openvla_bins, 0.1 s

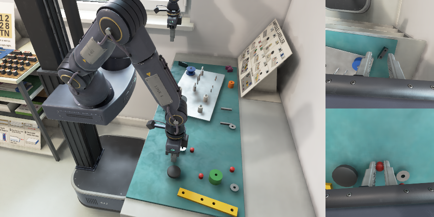R 43 179 849, 0 75 66, 20 -64 74, 16. L 54 -390 1247, 0 76 66, 16 -65 75, 32. Base. Camera 714, 0 -75 -66

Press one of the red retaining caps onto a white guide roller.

128 128 128 128 128 128 0 128 128 128 128 128 128 74 128 128 128
